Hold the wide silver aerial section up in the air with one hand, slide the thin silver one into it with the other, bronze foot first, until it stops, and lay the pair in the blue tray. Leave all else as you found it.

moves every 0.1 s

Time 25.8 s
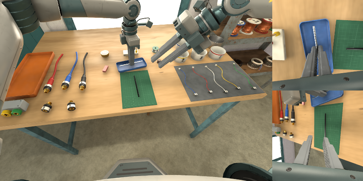C552 R518580346435576500576565497030e639526310 L493614384501600500532500405005e422531338

L499507499
L499503499
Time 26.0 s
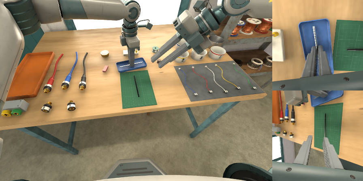C552 R518580346435576500576565497030e639526310 L493615384501600501532500405005e422532339

hold
hold
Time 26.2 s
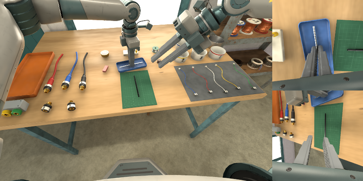C552 R518580346435576500576565497030e639526310 L493616384501600501532500405005e422532339

hold
L499499499500500499510
hold
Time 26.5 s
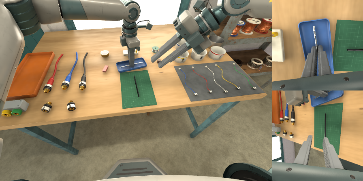C552 R518580346435576500576565497030e639526310 L493616384501600501532500405015e422532339

hold
L500499499500500500500
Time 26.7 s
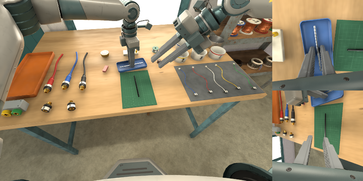C552 R518580346435576500576565497030e639526310 L493616384502600501532500405015e421532339

L500498499
L500493499
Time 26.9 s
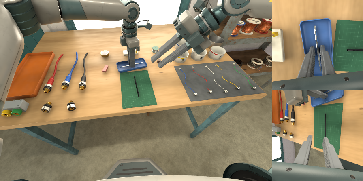C552 R518580346435576500576565497030e639526310 L493616384502600500532500405015e422532339

L499486499
L499473499e503485497
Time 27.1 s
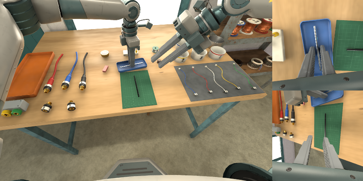C552 R518580346435576500576565497030e639526310 L493614384501600500532500405015e422531339

L499460499500500500513e503478495
L499448499e504472493
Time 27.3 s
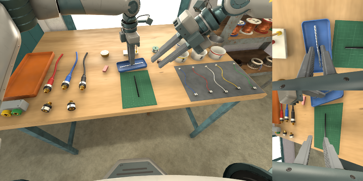C552 R518580346435576500576565497030e639526310 L493609384501600500533500405028e422528338

L499443499500500500512
L499448499
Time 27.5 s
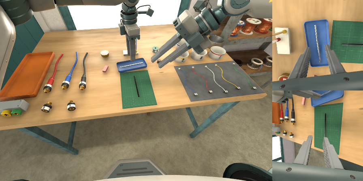C552 R518580346435576500576565497030e639526310 L493600385501600501532500405040e422523336

L499458498
L499473499
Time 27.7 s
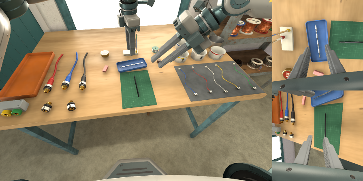C552 R518580346435576500576565497030e639526310 L493593385502600501533500405040e422520335

hold
hold
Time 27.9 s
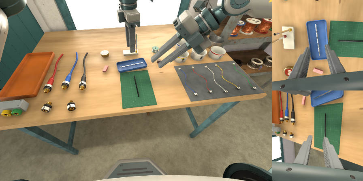C552 R518580346435576500576565497030e639526310 L493590385501600500533500405040e422518335

hold
hold
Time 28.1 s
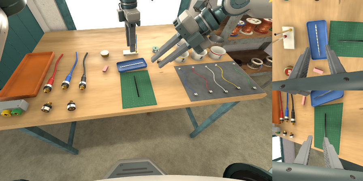C552 R518580346435576500576565497030e638526310 L493589385501600500532500405040e422518335

hold
hold
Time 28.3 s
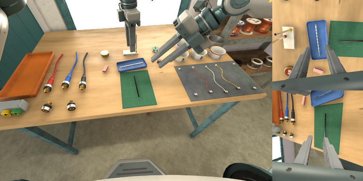C552 R518580346435576500576565497030e639526310 L493589385501600500532500405040e423518335

hold
hold
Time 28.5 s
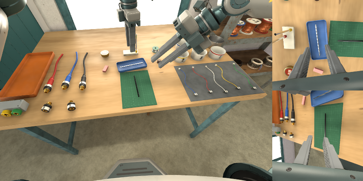C552 R518580346435576500576565497030e639526310 L493589385501600500533500405040e423518335

hold
hold
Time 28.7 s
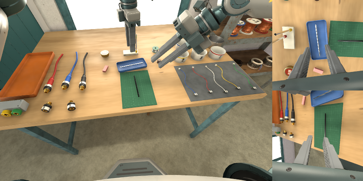C552 R518580346435576500576565497030e639526310 L493589385501600500533500405040e423518335

hold
hold
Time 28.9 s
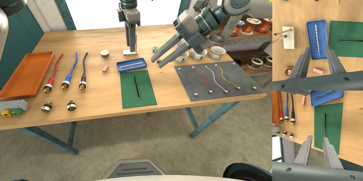C552 R518580346435576500576565497030e639526310 L493589385501600500533500405040e423518335

hold
hold
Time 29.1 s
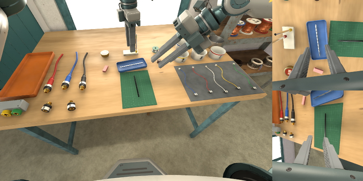C552 R518580346435576500576565497030e639526310 L493589385501600500533500405040e423518335

hold
hold
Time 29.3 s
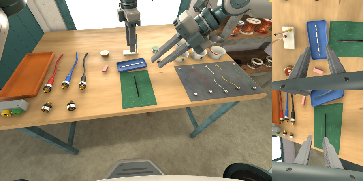C552 R518580346435576500576565497030e639526310 L493589385501600500533500405040e423518335

done
